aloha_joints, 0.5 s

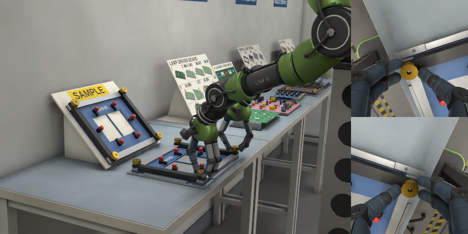R joints -33 -33 101 -11 -29 -164, 255 -118 41, 0 0 -100, -91 -42 0, 23, tips 0 -20 146, 12 19 147, -12 20 146. L joints -18 -35 102 9 -27 167, 253 158 41, 0 0 -100, 91 -41 0, 23, tips 0 21 146, 12 -19 147, -12 -19 147. Torso joints 825. Base. Camera -228 1308 468, 43 -88 -22, -89 -45 3
[-0.306, -0.616, 1.781, 0.157, -0.475, 2.913, 0.18, 0.000, 0.021, 0.146, 0.012, -0.019, 0.147, -0.012, -0.019, 0.147, -0.581, -0.572, 1.764, -0.195, -0.504, -2.856, 0.18, 0.000, -0.020, 0.146, 0.012, 0.019, 0.147, -0.012, 0.020, 0.146, 0.825, 0.000, 0.000, 0.000]

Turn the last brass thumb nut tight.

[-0.064, -0.585, 1.768, 0.709, -0.793, 1.930, 0.02, 0.000, 0.011, 0.143, 0.012, -0.011, 0.145, -0.012, -0.012, 0.145, -0.785, -0.535, 1.749, -0.686, -0.817, -1.964, 0.11, 0.000, -0.014, 0.144, 0.012, 0.014, 0.146, -0.012, 0.014, 0.146, 0.825, 0.000, 0.000, 0.000]
